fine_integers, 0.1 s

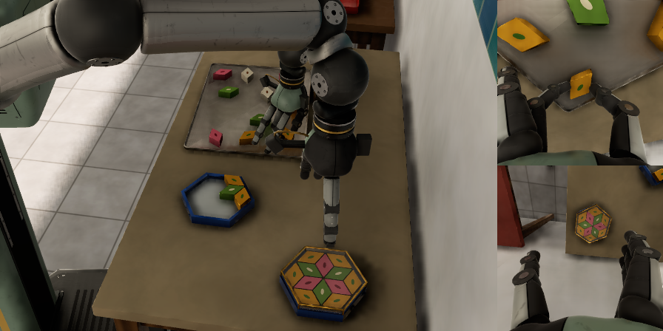R 630 -341 1092, 0 0 -100, 0 100 0, 126, tips 0 -75 145, 23 74 147, 0 74 147, -23 74 147. L 626 183 831, -1 -1 -100, 75 66 -2, 27, tips 0 24 145, 23 -94 136, 0 -22 146, -23 -94 137. Base. Camera 489 -1002 1741, 2 76 -65, 100 -3 0
62995,-34121,109173,-8,-31398,2,12610,0,-7532,14508,2303,7364,14674,0,7364,14674,-2303,7364,14673,62586,18347,83079,-12910,-28543,234,2738,0,2351,14463,2303,-9428,13614,0,-2157,14638,-2303,-9383,13661,0,0,0

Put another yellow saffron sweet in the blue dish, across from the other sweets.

63014,-34116,109166,-7,-31398,-7,12610,0,-7528,14510,2303,7360,14675,0,7360,14675,-2303,7360,14675,62619,18330,83189,-12908,-28539,244,1254,0,1777,14316,2303,-9028,13914,0,-1286,14452,-2303,-9283,13761,-6,-2,0
